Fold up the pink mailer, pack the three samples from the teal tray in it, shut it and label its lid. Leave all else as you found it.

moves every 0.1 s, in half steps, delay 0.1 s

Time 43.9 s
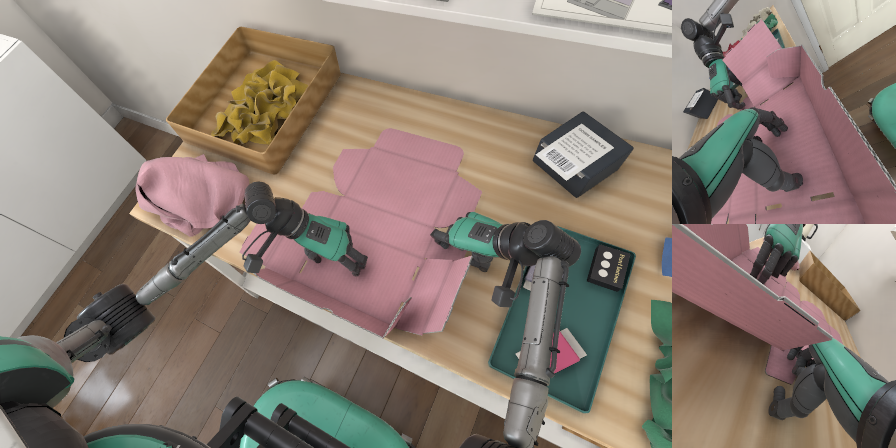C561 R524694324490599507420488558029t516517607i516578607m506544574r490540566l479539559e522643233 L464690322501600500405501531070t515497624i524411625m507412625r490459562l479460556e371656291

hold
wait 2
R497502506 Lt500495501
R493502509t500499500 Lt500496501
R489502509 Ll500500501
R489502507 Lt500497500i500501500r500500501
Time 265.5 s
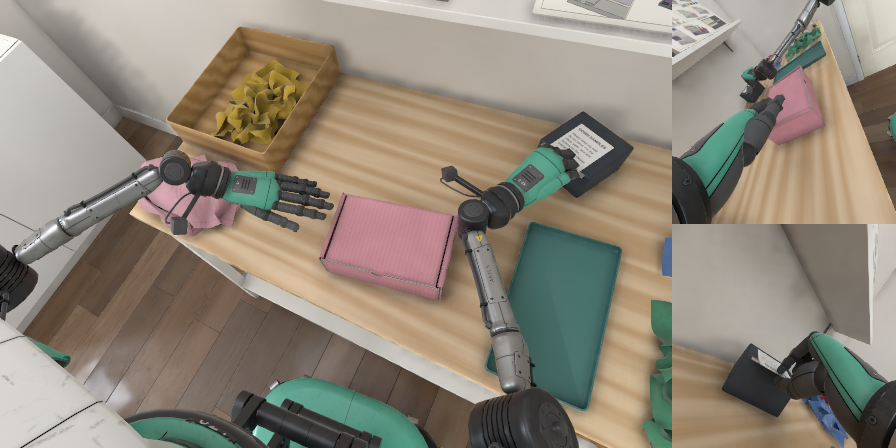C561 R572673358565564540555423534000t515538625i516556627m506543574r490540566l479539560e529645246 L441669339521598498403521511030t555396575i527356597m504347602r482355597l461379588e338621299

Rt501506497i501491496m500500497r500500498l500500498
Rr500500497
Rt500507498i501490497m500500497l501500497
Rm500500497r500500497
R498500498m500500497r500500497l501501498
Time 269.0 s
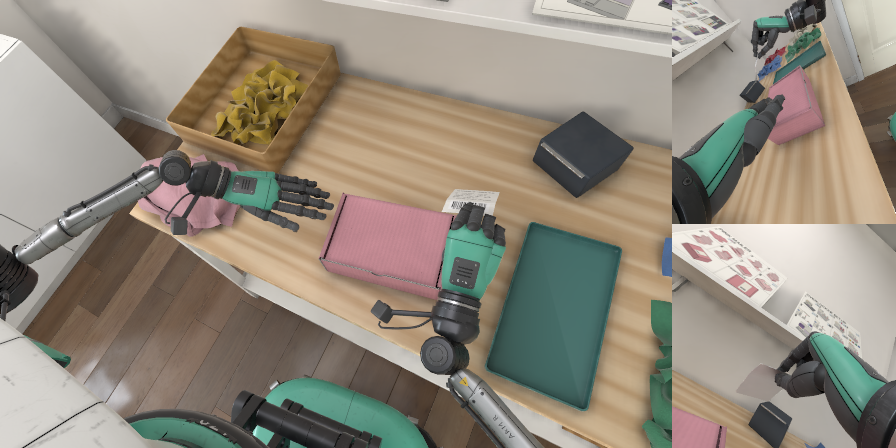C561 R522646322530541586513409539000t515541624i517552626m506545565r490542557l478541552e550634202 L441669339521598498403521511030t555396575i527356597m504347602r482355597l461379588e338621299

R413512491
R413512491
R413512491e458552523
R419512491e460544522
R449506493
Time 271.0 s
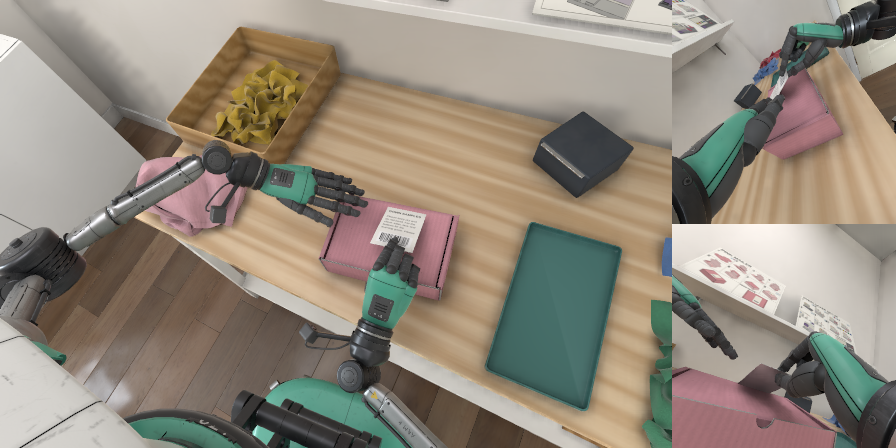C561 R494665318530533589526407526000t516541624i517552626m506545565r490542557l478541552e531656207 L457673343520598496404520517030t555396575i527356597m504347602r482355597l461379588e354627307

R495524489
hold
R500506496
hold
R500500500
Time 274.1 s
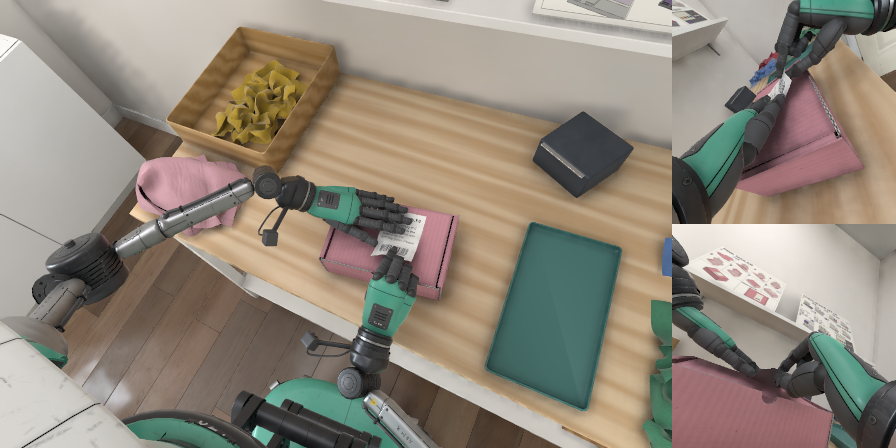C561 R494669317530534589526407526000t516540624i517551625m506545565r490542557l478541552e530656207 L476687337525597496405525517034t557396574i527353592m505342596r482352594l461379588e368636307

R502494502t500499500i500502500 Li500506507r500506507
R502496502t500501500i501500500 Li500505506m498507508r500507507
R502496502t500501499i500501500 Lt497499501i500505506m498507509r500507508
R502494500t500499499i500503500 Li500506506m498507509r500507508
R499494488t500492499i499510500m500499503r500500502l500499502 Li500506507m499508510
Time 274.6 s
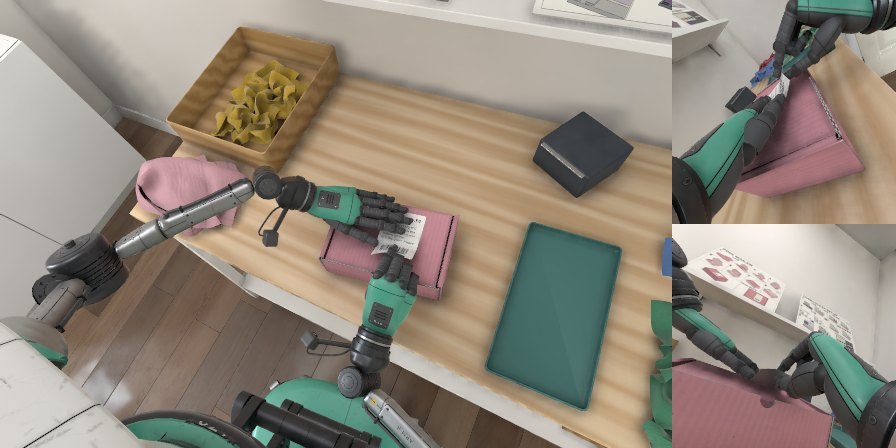C561 R494667317530533589526407526000t516537625i517552625m506545565r490542557l478541552e531656207 L476686337525597497405526517033t557396574i527354593m504343598r482354595l460379588e368636307

R493496477t500498499i499504500m500499505l500499504 Li500507508m499511512r501507508
R489496469t499496499i498507500m500499505l500499504 Lt499500500i500507508r501507508
R486496465i499503500m500500505r500498504l501499504e506494485 Li499507508m498512512
R488496463t499498499i499506500m500500504r500498504l501499503 L494520503t496499501i499508508r501507507
R497496468t500499500m500500502r500499503l501499503 Lt499500500i499508508m496512512r501506506
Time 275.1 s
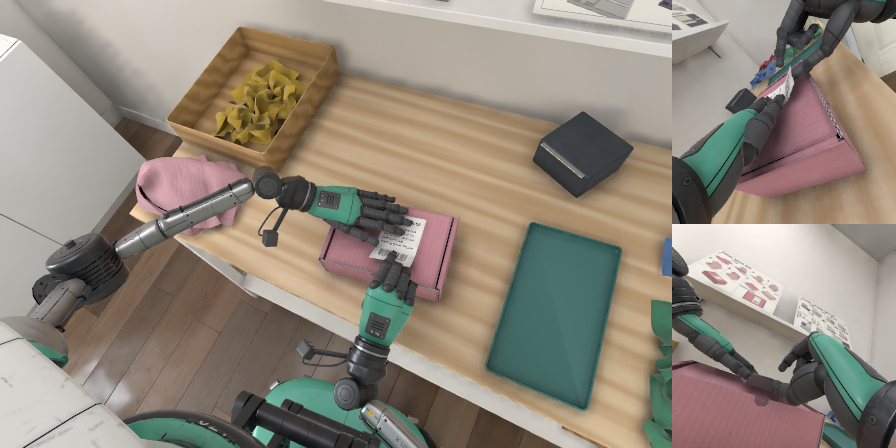C561 R492666310530533589526407526009t515529624i516561625m506543571r490541561l478540557e532655203 L476686337526597497405526518030t555396574i527357597m506345600r482355598l460379588e369636307

R512488466t500498500i499505500m500500502r500500502 Lt501500500
R532480458r500500502 L494518503i499507508r501506506
R545474453t500497500i500505500r500500502 L494500503t501500500m496512512
R553472452i500503500r500500502 L494478503m495512512e500474516
R555470452t500495500i500505500m500500501 L494462503499500512500t501500500i499504504r501504504e496468519
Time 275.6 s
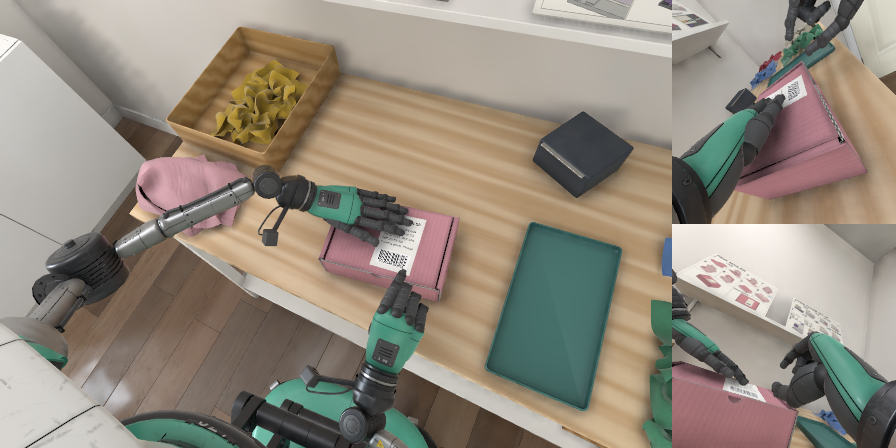C561 R498661299529534589526407527015t515526624i515568625m507544574r490541565l479539559e541645194 L476684337524597496405525518027t556396575i527360601m504349604r482359601l460379588e368634308

R553470450t500497500i500503500 L494456497t499500500i499503503r500499499
R553468448t500495500i500505500 L487468473i500495495m500499499r500495495
R549470450 L480484448500500502500t497499500i501493493m503492493r500495494
R531482468 L477500436t499499500m503491491r500496496
R511494491 L480506442t501500500i500497496m502493493l500501501
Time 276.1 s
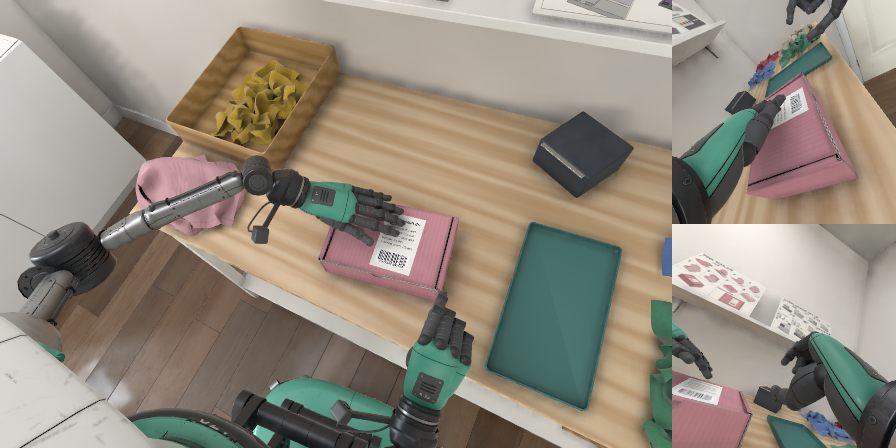C561 R511654286529534590525407527024t515520624i515574625m507544575r490540566l479539559e552626188 L473677330520598496404521518026t555396575i527358599m503352608r483357599l460379588e361631308

R502500502 L488520465l500498497
R500500502500502500500 L494534485
L500540498t501500500
L500542500
L500542500t499499500
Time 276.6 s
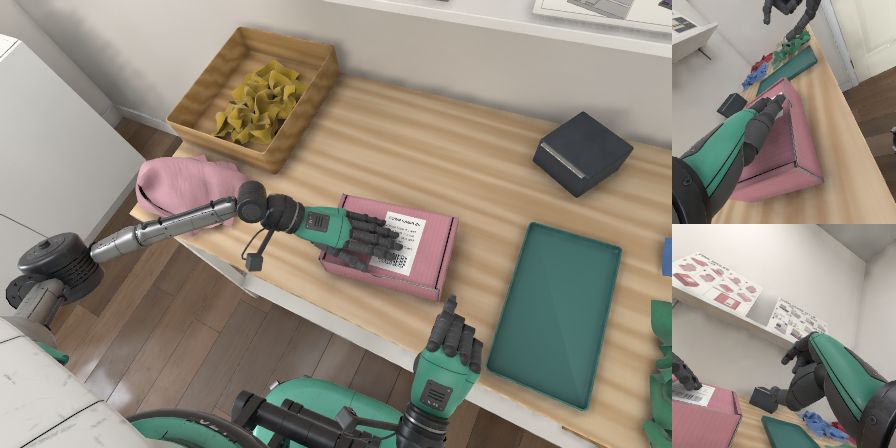C561 R512653286530533589526407526024t515519624i515574625m507544575r490541566l479539559e551626188 L471684324520598496404521518030t557397575i526357597m504346602r483355597l461379588e359634306

L498544498t497499500m500501501
L498538498m500504505
Lt500500499i500502502r500504505
L500526498t501500500i501502503r500505506l499499498
Lm500507508r500506507
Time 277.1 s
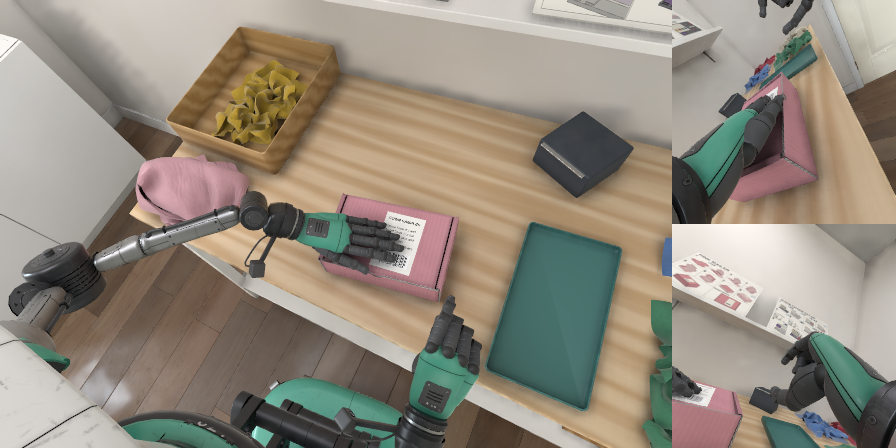C561 R512653286530533589526407526024t515519624i515574625m507544575r490541566l479539559e551626188 L471688324526596497405526518034t555396574i526353592m504341595r483351592l461377586e359636304

Li501503505m500508509r499507508
Li501505506m500508510l499500498
Li500507509l499500498
Lt501500500i500508509m501508510r500507508l499500497
Lm501510511r500507508
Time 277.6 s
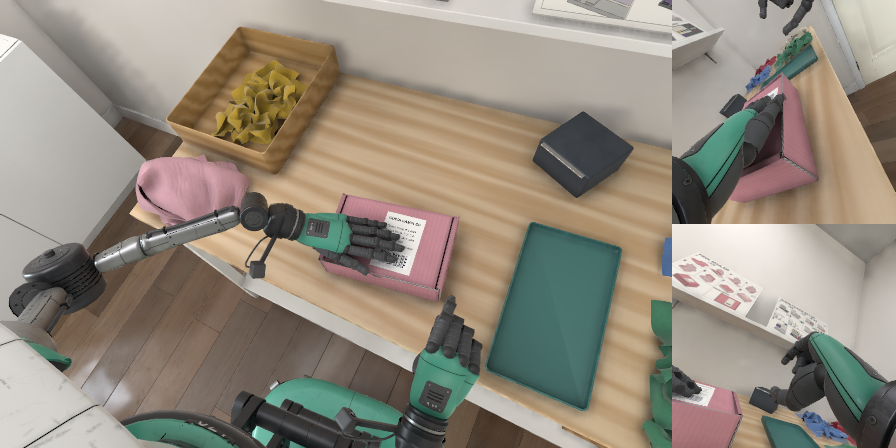C561 R512653286530533589526407526024t515519624i515574625m507544575r490541566l479539559e551626188 L471688324527596497405527518033t556396574i527353593m504342596r482352593l460377586e359636304

Li500508509m501510512r500508509l499499496
R504502502 Lt498499500m501511512l501500500
R504504504 Lt499500500i500508509r500508509l501500502
L496526498i500509510m501512513l501502504
Lr500509510
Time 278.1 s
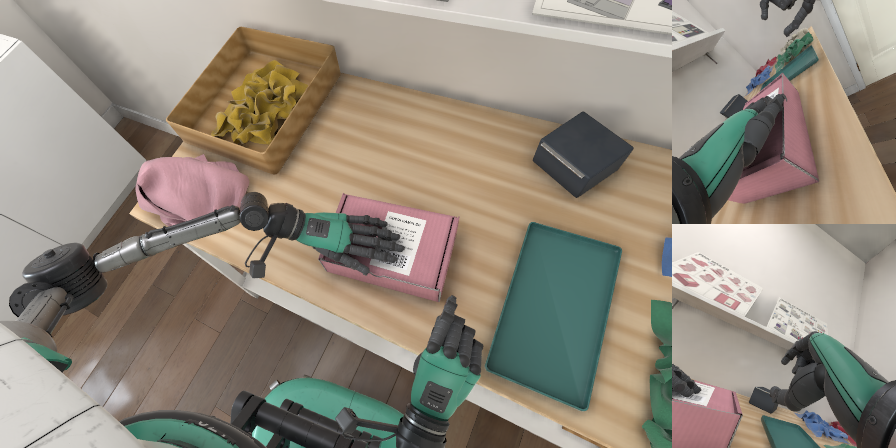C561 R512654286530533589526407526024t515519624i515574625m507544575r490541566l479539559e551626188 L472687324527596497406528518032t555396574i527355594m504343598r482353595l460377584e359636304

R502500502 Li500509510l500500501
Li500509510m500512513r499510510l500499499
L494522499m500513514r499510511
L494510499e510484515
L494498501i500509509m501514514
L494490501m501513513
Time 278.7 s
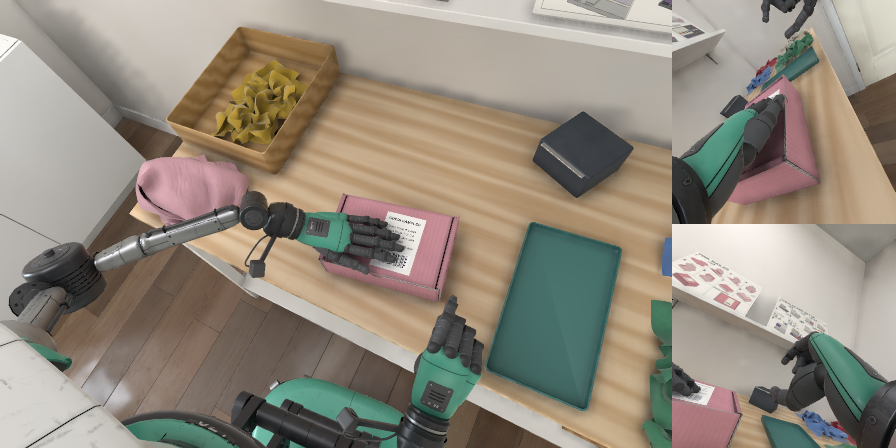C561 R512654286530533589526407526024t515519624i515574625m507544575r490541566l479539559e551626188 L472686323527596496405527518029t556396574i527358599m504347602r482356599l460377585e359634305

L494486501i500507507r500508507
L494480501i501503502r501507507
L494468501m501509508r501504504
L494450501i500496496m501503503r501501501
L478442502500498502500i500493493m500497497r500492492
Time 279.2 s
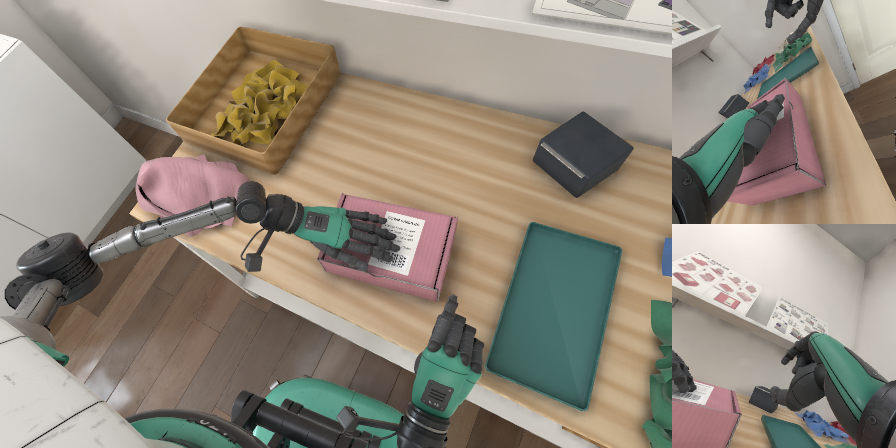C561 R512654286530533589526407526024t515519624i515574625m507544575r490541566l479539559e551626188 L470679324521598496404522518020t556396574i527364604m505359614r482365608l460377585e358631307

L450450505500494502500i499493494m499489490r500491490
L421462511500490502500i500496495m499490490r500492491
L405470512498488500500
L397474513498486500500i500499498e413452459
L397476513500486500500i500498497m500499498e414444453
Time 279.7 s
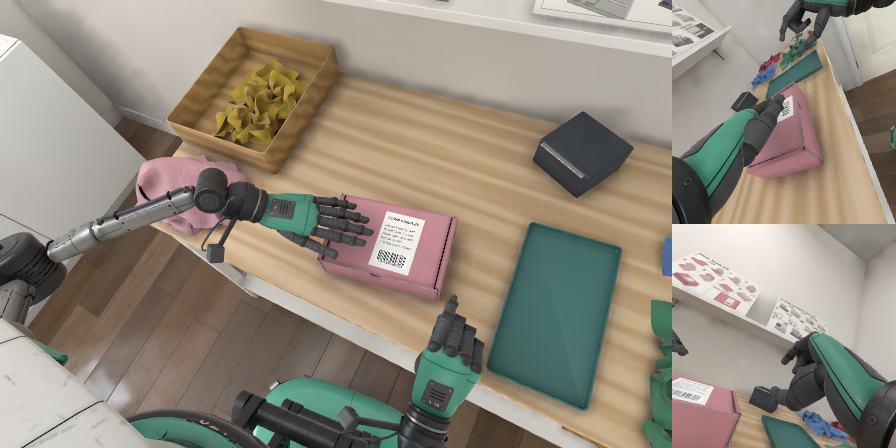C561 R512654286530533589526407526024t515519624i515574625m507544575r490541566l479539559e551626188 L453668326521598498403521511028t556396574i527359600m504347603r483355597l460377585e340621301

L397474513500486502500i500498497
L395474513498486502500
L419480511498490500500
L458490505
L490500501
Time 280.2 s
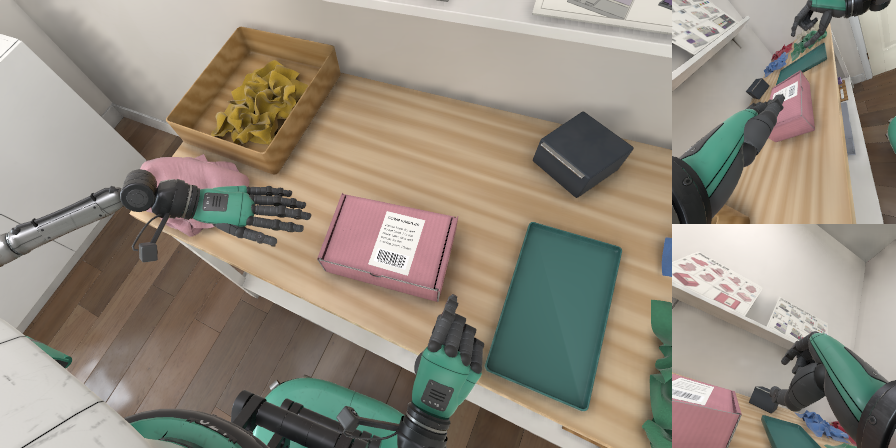C561 R512654286530533589526407526024t515519624i515574625m507544575r490541566l479539559e551626188 L430662329521598500402521500028t556396574i526359601m504347602r483355597l460377585e325608289

hold
hold
hold
hold
hold
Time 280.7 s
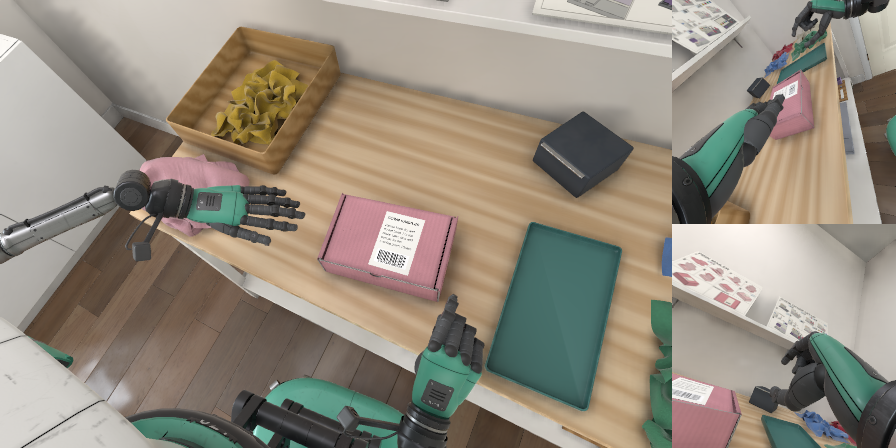C561 R512654286530533589526407526024t515519624i515574625m507544575r490541566l479539559e551626188 L429662329521598500402521500028t556396574i526359601m504347602r483355597l460377585e325609289

hold
hold
hold
hold
hold
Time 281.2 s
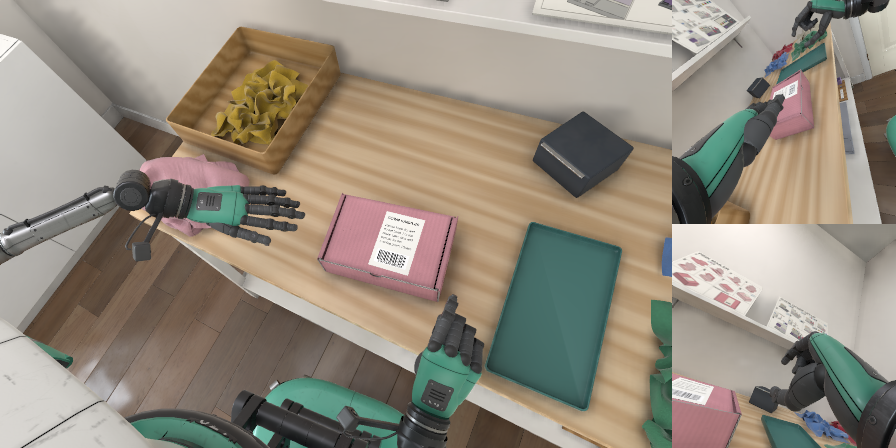C561 R512654286530533589526407526024t515519624i515574625m507544575r490541566l479539559e551626188 L429662329521598500402521500028t556396574i526359601m504347602r483355597l460377585e325609289

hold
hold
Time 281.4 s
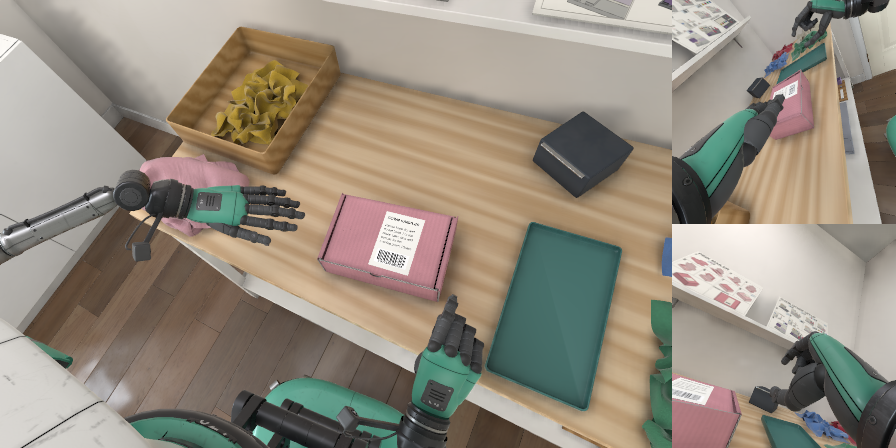C561 R512654286530533589526407526024t515519624i515574625m507544575r490541566l479539559e551626188 L429662329521598500402521500028t556396574i526359601m504347602r483355597l460377585e325609289

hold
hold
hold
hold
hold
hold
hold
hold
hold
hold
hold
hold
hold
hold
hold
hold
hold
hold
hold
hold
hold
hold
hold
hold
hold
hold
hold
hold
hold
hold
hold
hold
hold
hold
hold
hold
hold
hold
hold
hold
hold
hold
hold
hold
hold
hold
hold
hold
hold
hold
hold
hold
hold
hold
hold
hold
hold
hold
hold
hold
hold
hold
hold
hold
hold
Li500497497
hold
Li500497497
Li500499498
hold
Li500499498
Li500499498
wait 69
done
